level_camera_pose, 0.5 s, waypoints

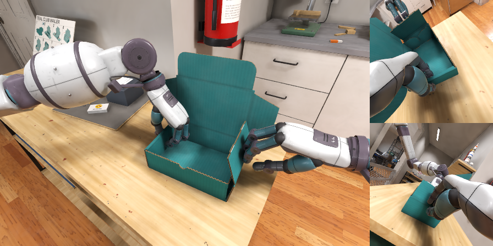R 151 351 298, -57 77 30, -68 -64 36, 12, tips 21 42 153, 30 74 154, 6 74 154. L -71 404 435, -22 97 11, -88 -25 40, 5, tips 21 -45 152, 30 -69 153, 6 -72 153. Base. Camera 441, -2 62 79, 100 3 0
R538588324443577530432436536012t500500500i500500500m500500500 L482601359478597511412475540005t500500500i500500500m500500500 B500500500

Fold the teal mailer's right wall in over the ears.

R533590327443576530432436536012t500500499m500500501 L482603359477597511412474540000t504476491i500511496m500506498
